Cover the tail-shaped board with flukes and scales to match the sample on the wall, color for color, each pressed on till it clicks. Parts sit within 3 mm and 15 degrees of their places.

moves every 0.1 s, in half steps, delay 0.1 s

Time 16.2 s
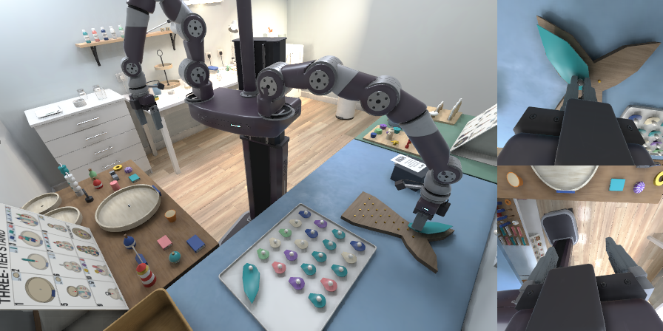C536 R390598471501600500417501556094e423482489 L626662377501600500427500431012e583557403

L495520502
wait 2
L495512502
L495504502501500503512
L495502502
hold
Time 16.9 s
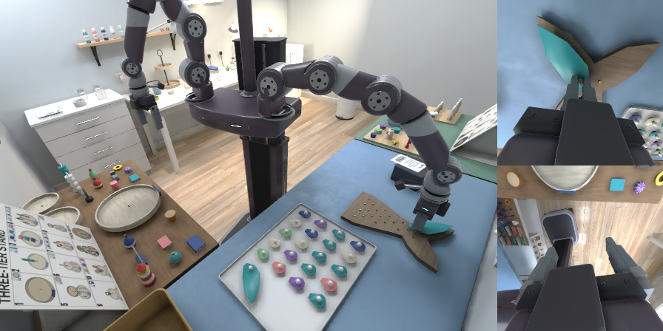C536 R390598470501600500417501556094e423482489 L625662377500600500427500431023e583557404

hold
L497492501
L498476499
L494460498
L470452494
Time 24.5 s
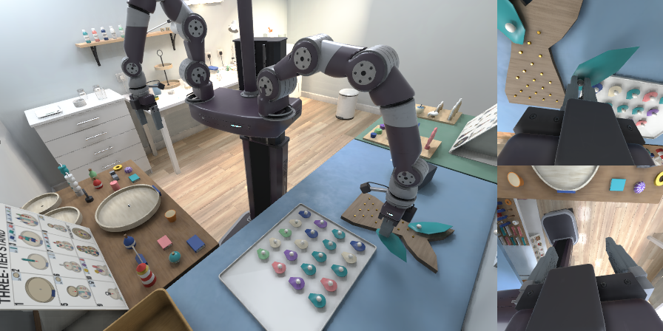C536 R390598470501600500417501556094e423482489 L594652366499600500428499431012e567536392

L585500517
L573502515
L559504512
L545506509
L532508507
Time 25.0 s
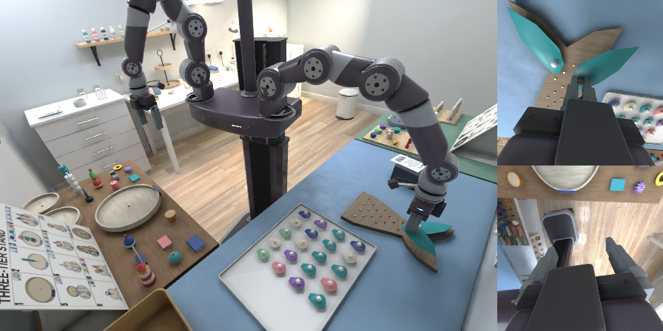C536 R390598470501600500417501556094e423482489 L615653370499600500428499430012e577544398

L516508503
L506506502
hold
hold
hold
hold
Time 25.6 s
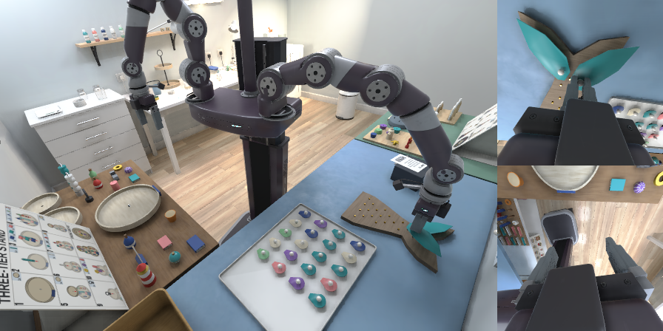C536 R390598470501600500417500556094e423482489 L618655370500600500428500430012e579549399

hold
L499510504
L497520503501498498500
L497522503
L497520501
L500518500
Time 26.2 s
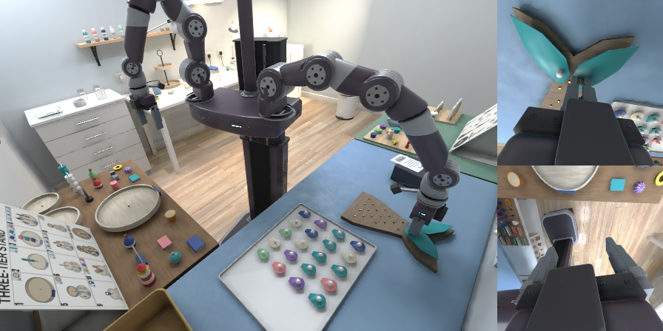C536 R390598470501600500417500556094e423482489 L618659371500600500429500430012e579552399

L497516501
L499514502
L497516501
L497518503
L497522503
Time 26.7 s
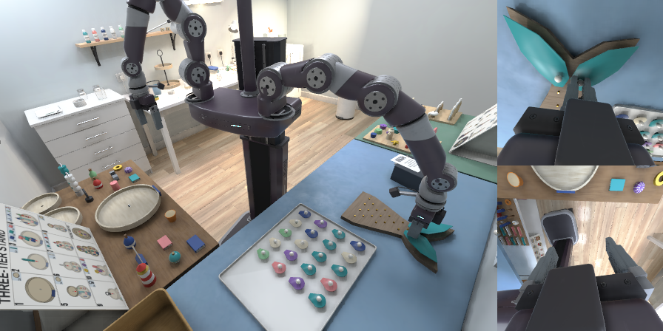C536 R390598470501600500417501556094e423482489 L618662370501600500429500430012e579555399

hold
hold
hold
L497512503
L497504503501500503512
L497502503
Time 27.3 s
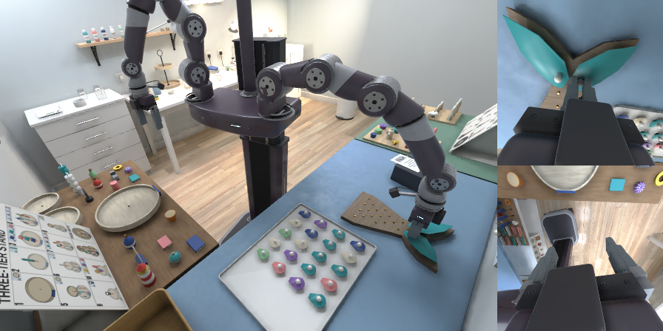C536 R390598470501600500417501556094e423482489 L618662370501600499429500430012e579556399

hold
hold
L497496501
L497478501
L495460502
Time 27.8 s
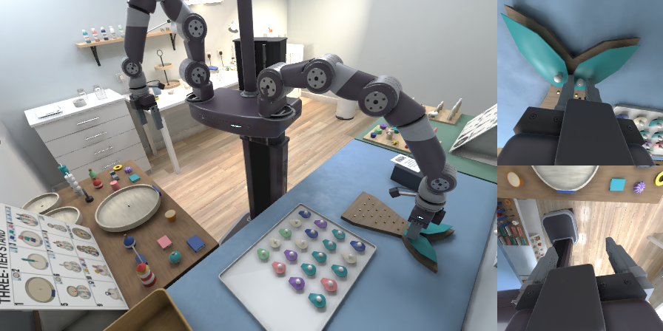C536 R390598470501600500417500556094e423482489 L618662371500600500429500430024e579555399

L471452509500496500500
L444454517500494500514
L421468521500494500500
L404486526502494501500
L397496530501494503500
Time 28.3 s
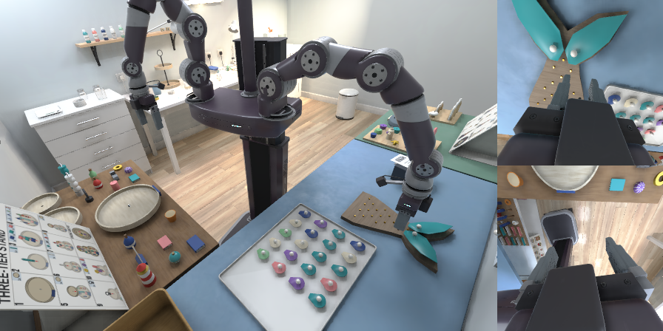C536 R390598470501600501417500556094e423482489 L605652374501600499432500427038e575539399

L395498529501492503500
L395498529501492503500
L392498531502494501500
L392500531500494500500
L395500529499494502500
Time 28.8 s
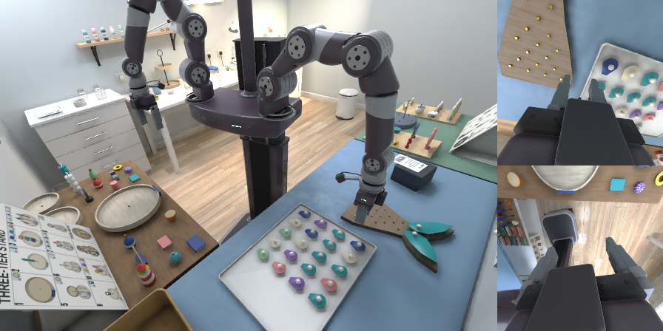C536 R390598470501600501417500556094e423482489 L577652382501600500436501423038e564528397

L404502526501494503500
L416504524501494503500
L431510521500494500500
L446514515500494500500
L465516509
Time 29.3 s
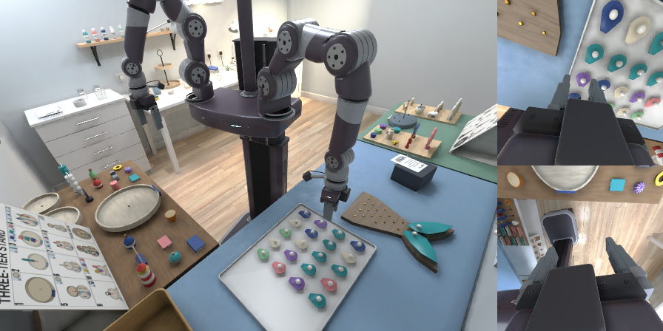C536 R390598470501600501417500556094e423482489 L554654389501600500441500419038e552527393

L484516505499498502500
hold
L499502502
hold
hold
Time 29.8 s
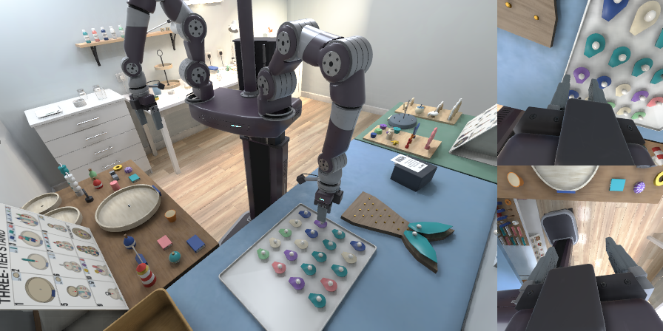C536 R390598470501600500417500556094e423482489 L551656390500600500442500418038e550530391

hold
hold
hold
L500498500
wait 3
L494518500
L489538501
L491538501
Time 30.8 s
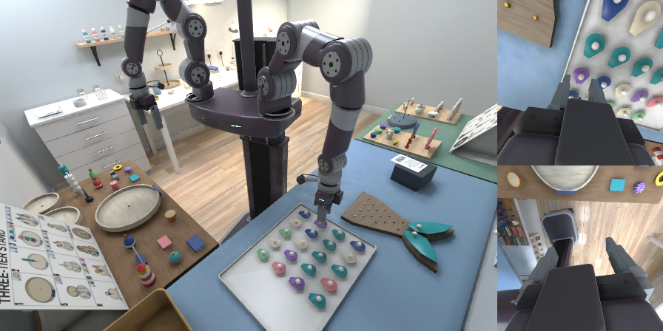C536 R390598470501600500417501556094e423482489 L550658389500600500442500418038e550531390

L496528501
L499516502
hold
hold
L499498502500500500462
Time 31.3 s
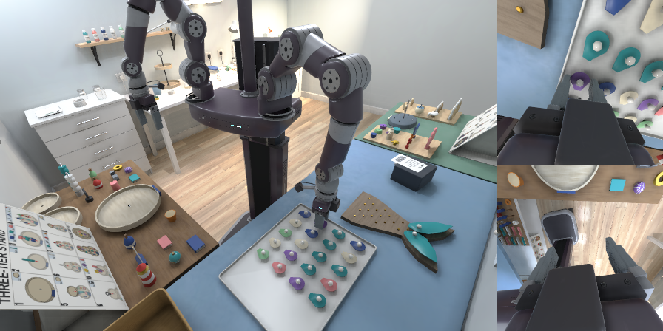C536 R390598470501600500417501556094e423482489 L550665389500600500442500418038e550538388

hold
hold
hold
hold
hold
L497488501
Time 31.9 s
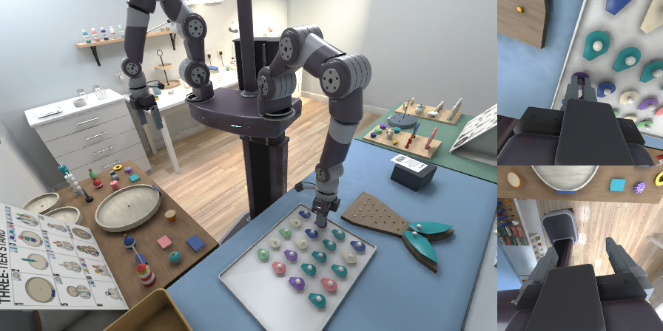C536 R390598470501600500417501556094e423482489 L550665389500600500442500418012e550538388

L497468501
L511454499500502500500
L530446498500506500500
L553452493502506501500
L580470488502506501500
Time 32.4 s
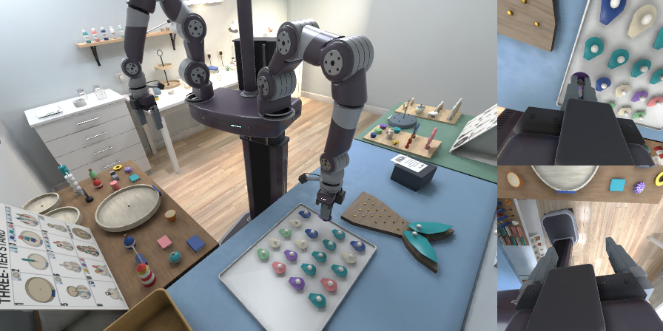C536 R390598470501600501417501556094e423482489 L554655389500600499440499420012e551529392

L596486485500506500500
L575510509506504506500
L597502489500504500500
L617490468496506494500
L613490473498506495500
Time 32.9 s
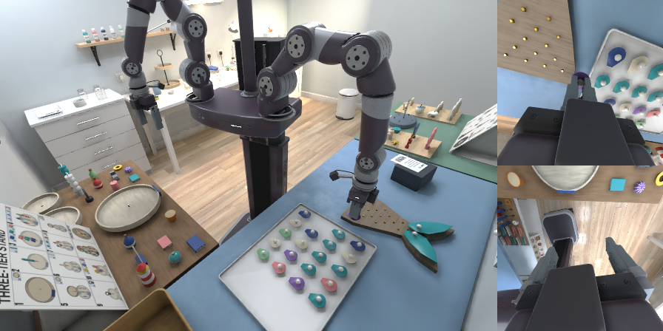C536 R390598470501600500417501556094e423482489 L579652385499600500436499423012e564529398

L603496485499506497500
L596498485501506498500
L589498486501506498500
L580500489499506497500
L569502490499506497500
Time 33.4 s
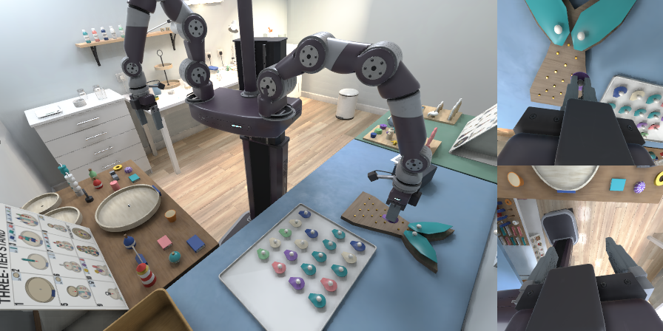C536 R390598470501600500417501556094e423482489 L605652380499600500432500427012e574536401

L554504491
L541506493499504497500
L529508495498506499500
L515508499
L506504500
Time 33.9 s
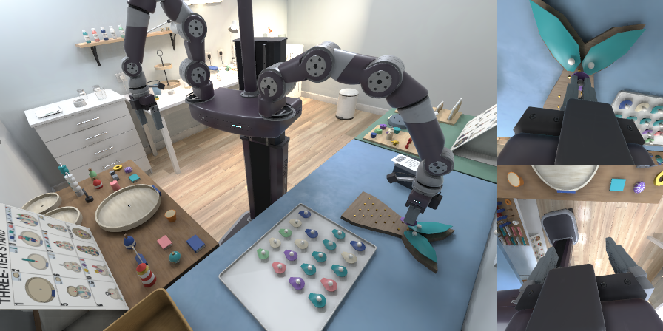C536 R390598470501600500417501556094e423482489 L618654378500600500428500430012e580544403

L500500500501500498500
hold
hold
hold
hold
L497510501
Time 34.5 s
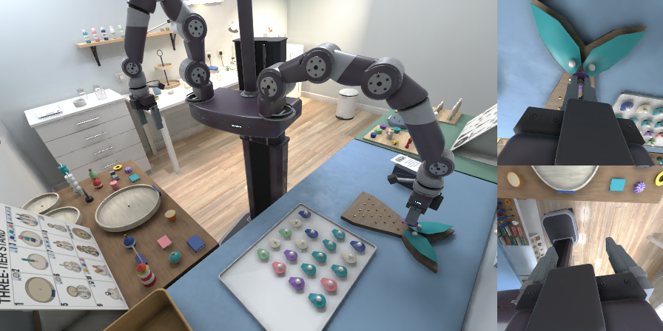C536 R390598470501600500417500556094e423482489 L618655378500600500428500430012e580545403

L497520501500502500500
L497522501
L498520499
L497518501
L499516502
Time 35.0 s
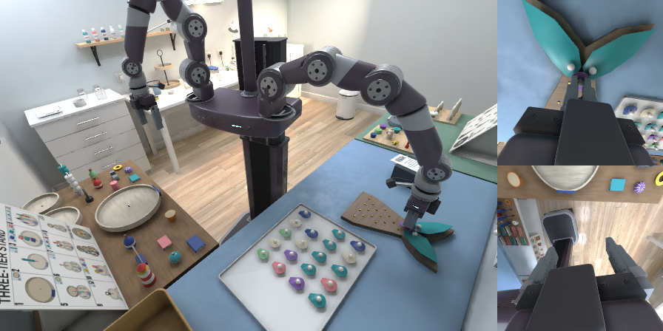C536 R390598470501600500417500556094e423482489 L618660378500600500428500431012e580550402

L499514502
L497516501
L496520501
L496524501
L496524501
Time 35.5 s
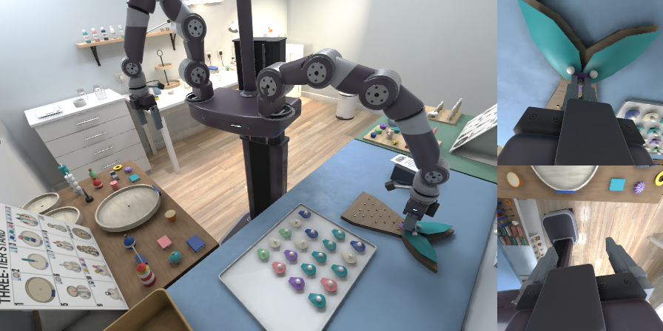C536 R390598471501600500417501556094e423482489 L618662378501600500428500431012e580553402

hold
hold
hold
L496510501
L496502501501500503512
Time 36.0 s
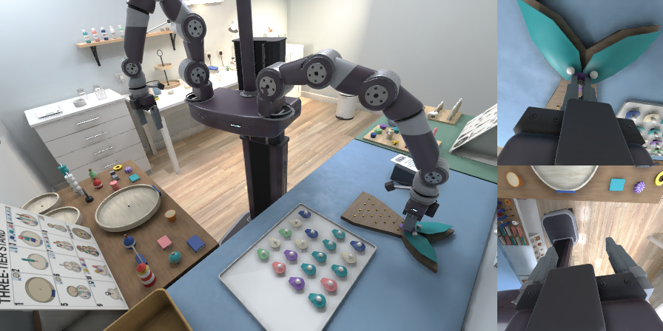C536 R390598471501600500417501556094e422482489 L618662378501600500428501431012e580553402

hold
L497500501
hold
L497496501
L497480501
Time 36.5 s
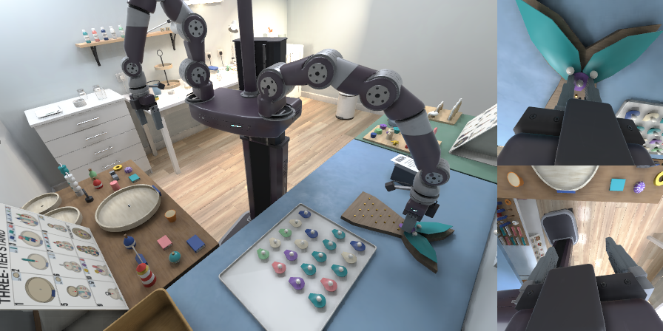C536 R390598470501600500417500556094e423482489 L618662378500600500428500431024e580553402

L494460500
L472452495
L446456492
L422470486
L405484482500502500514
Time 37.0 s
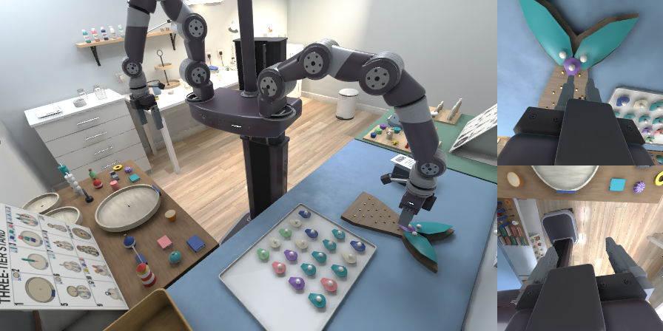C536 R390598470501600500417500556094e423482489 L610653376501600500428500431024e577542401

L398494482
L396498481
L396500481
L396500481
L396498481
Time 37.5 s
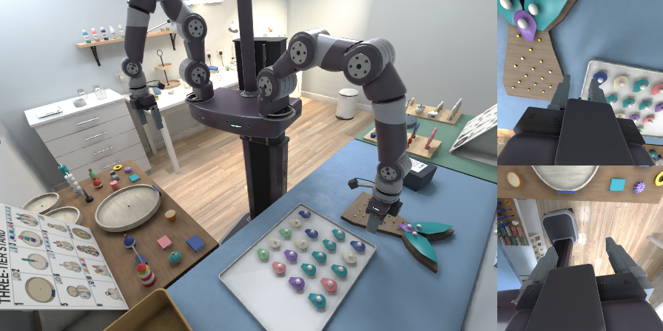C536 R390598470501600501417500556094e423482489 L583652371501600500427501431038e564532394

L396498481
L396500481499502502500
L396500483
L396498481
L396498481
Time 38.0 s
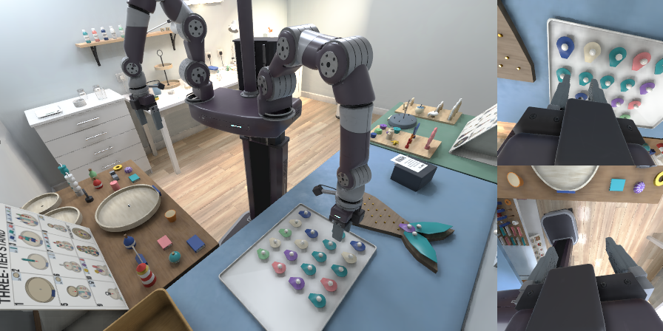C536 R390598470501600501417500556094e423482489 L555652366501600500427501432038e547529385

L395498481
L396500483
L404502484501502503500
L414504485
L430508489
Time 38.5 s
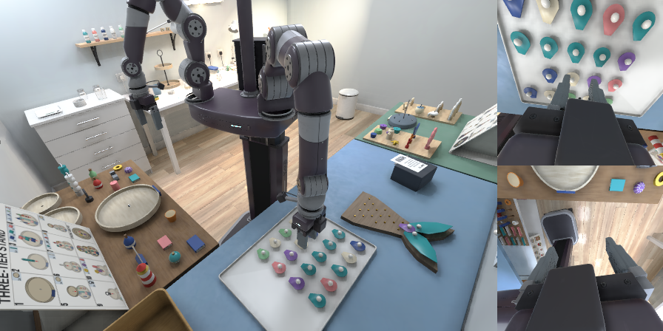C536 R390598470501600501417500556094e423482489 L529652361501600501426501433038e527528379

L448514493
L468516495
L484514499
L494508500497502501500
hold
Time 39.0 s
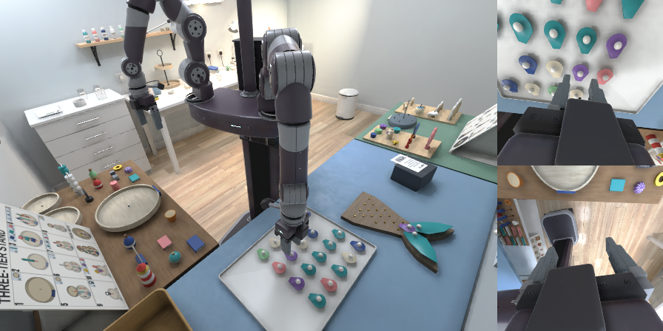C536 R390598470501600501417501556094e423482489 L519656359501600501426501433038e518531377

hold
hold
hold
L501520503
L501538503500502500500
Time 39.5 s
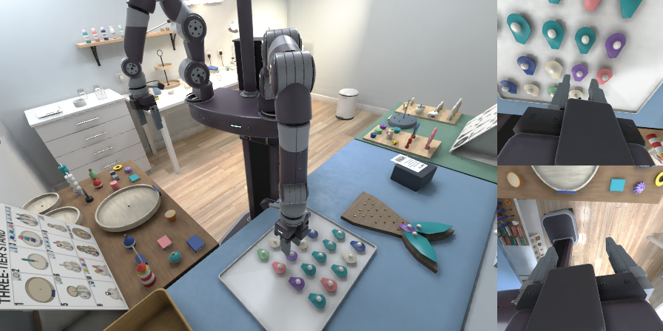C536 R390598470501600500417501556094e423482489 L519657359500600500426500433038e518532377

L501538504
L501528503
L499516502
hold
hold
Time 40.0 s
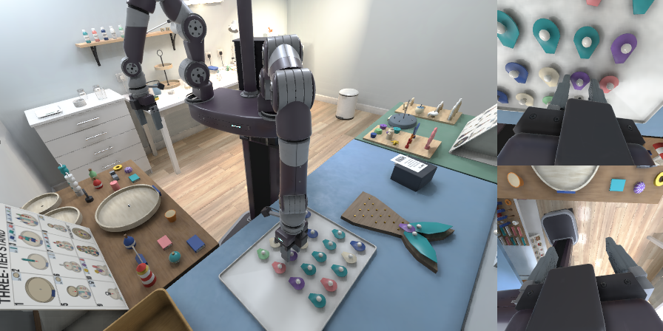C536 R390598470501600501417501556094e423482489 L519665359500600500425500434038e518540375

L501498503500500500462
hold
hold
hold
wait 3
L499494502
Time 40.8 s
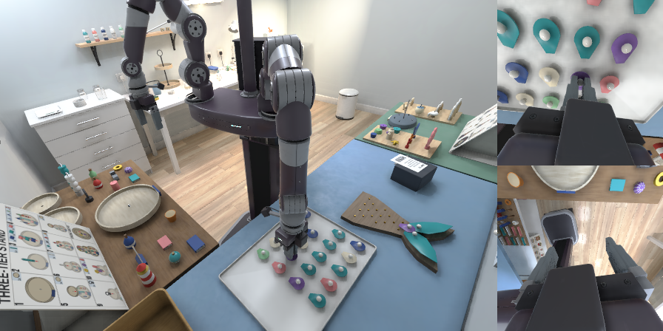C536 R390598470501600501417501556094e423482489 L519665360500600500425500434012e518540375

L499476502
L506456502
L525446507
L550446515
L579464523500498500500
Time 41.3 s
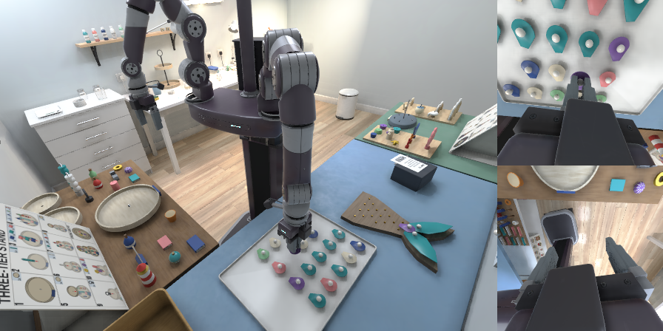C536 R390598470501600501417501556094e423482489 L522656360500600500425500434012e520532377

L600484528
L610494531
L612496532503498499500
L610498531
L610500531
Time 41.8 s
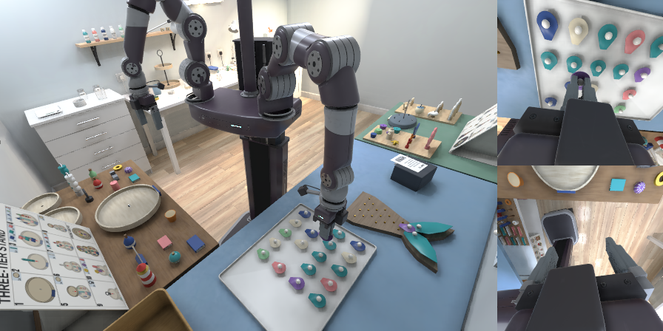C536 R390598470501600500417501556094e423482489 L549652367499600500426499433012e540527383

L610500531
L610500531499498497500
L610498531
L609500533
L610498531
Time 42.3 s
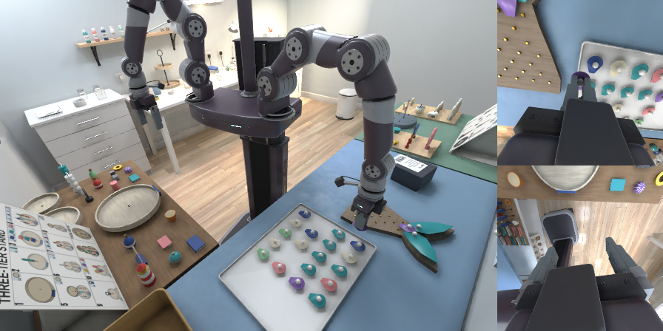C536 R390598470501600500417501556094e423482489 L579652375499600499427499432012e560530393

L608500531501498498500
L602500531
L592500527
L581500524
L569502520501498498500
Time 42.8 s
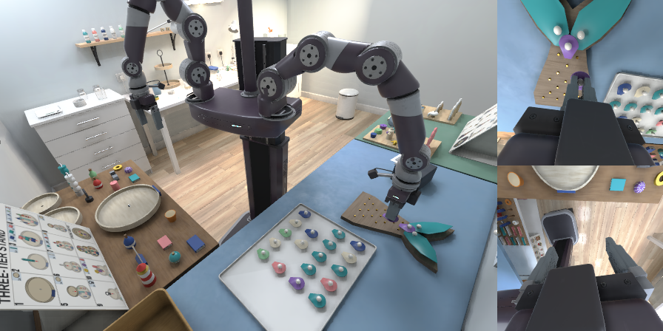C536 R390598470501600500417501556094e423482489 L606652382499600499427499431012e575536403

L552504516
L538508511
L523508508
L511508504
L503504503501498498500
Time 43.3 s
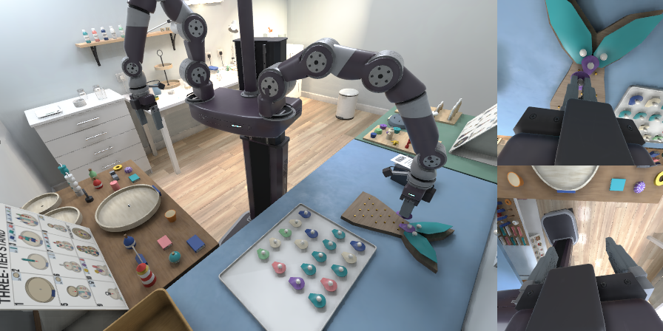C536 R390598470501600500417501556094e423482489 L617654385499600500428499431012e581542407

hold
L498498499
hold
hold
hold
L497510501500502500500
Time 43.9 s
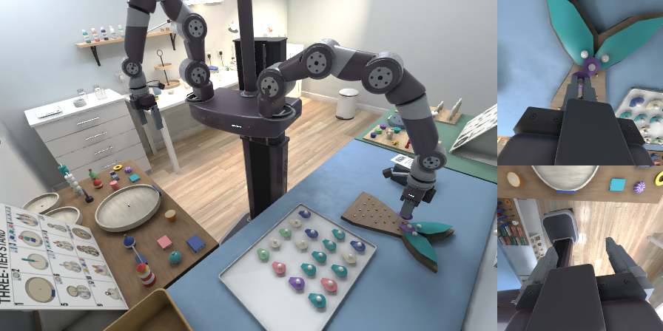C536 R390598470501600500417500556094e423482489 L618655385500600500428500430012e581543407

L497520501
L497524501
L497520501
L497518501
L499514502
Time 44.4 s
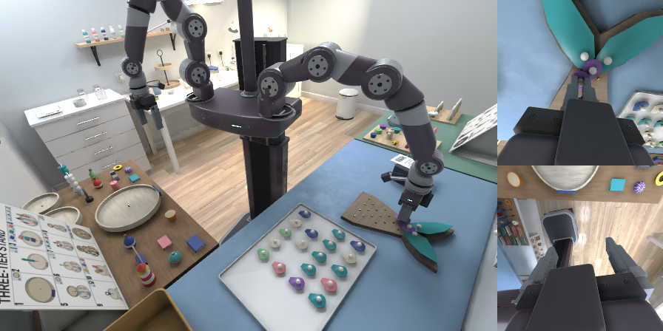C536 R390598470501600500417500556094e423482489 L617660385500600500428500431012e581547406

L497514501
L497516501
L497522501
L497524501
L496524501
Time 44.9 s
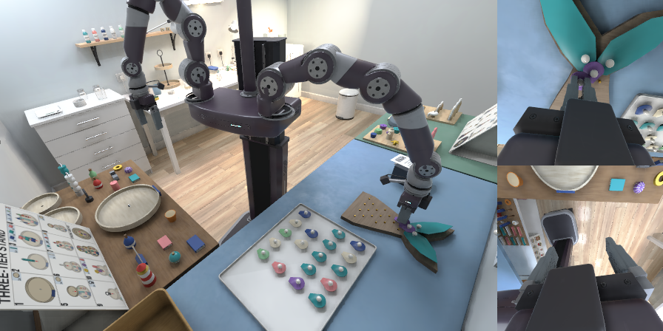C536 R390598471501600500417501556094e423482489 L618662385501600500428500431012e582550406

hold
hold
hold
L496512501
L496504501501500503512
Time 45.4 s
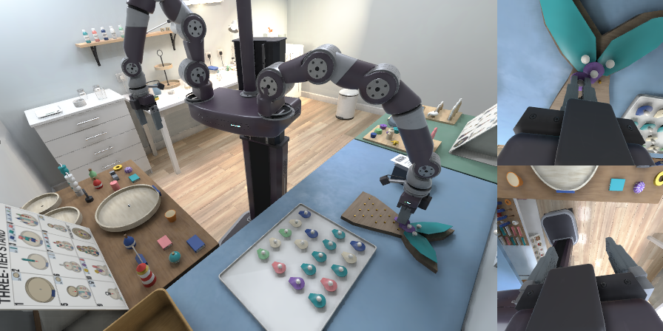C536 R390598471501600500417501556094e422482489 L618662385501600500428500431012e582550406

L496502501
hold
hold
L497498501
L497480501
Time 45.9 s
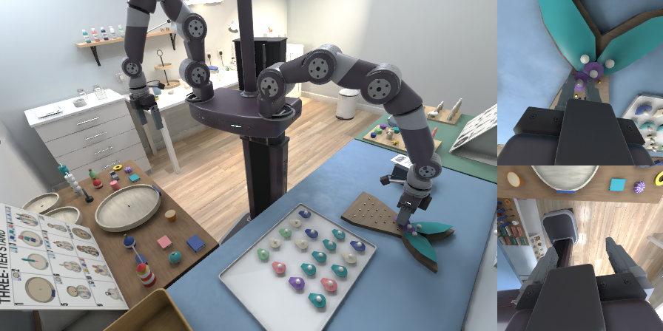C536 R390598470501600500417501556094e423482489 L618662385500600500428500431024e582550406

L494460498500498500500
L472450488500496500500
L445454475500496500500
L421470460500494500500
L406486453500494500514
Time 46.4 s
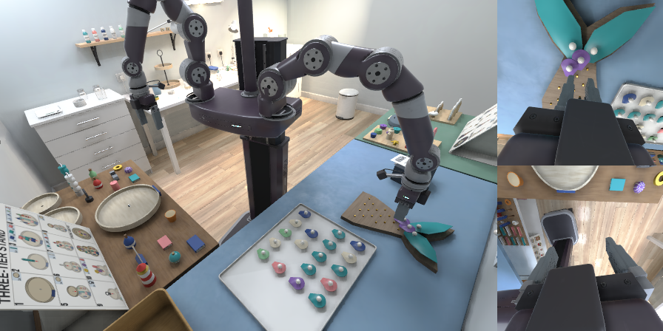C536 R390598470501600500417500556094e423482489 L610653381501600500430500429024e578540404

L401496451499494502500
L399498450499494502500
L397498450499494502500
L396498452499494502500
L398500452499494502500
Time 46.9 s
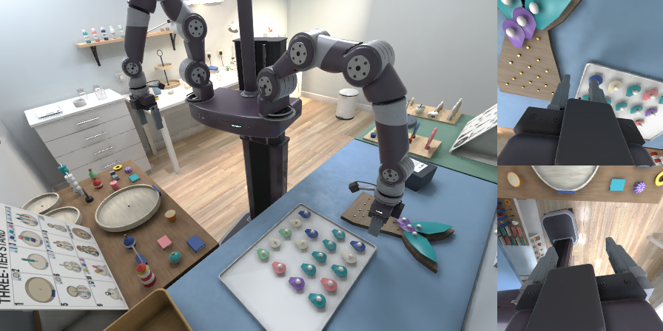C536 R390598470501600501417500556094e423482489 L583652368501600500434500425038e564533393

L399500450499494502500
L397498450499494502500
L397498450499496502500
L399498450499496502500
L398498452499494502500
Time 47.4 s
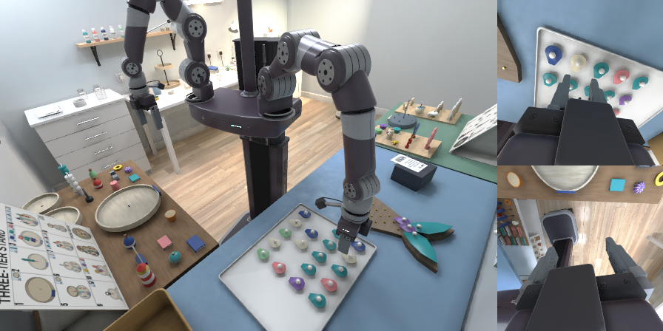C536 R390598470501600501417500556094e423482489 L556652355501600500438501422038e546532382

L398498452499494502500
L398498452499494502500
L406500455499494502500
L416504461499494502500
L433508468
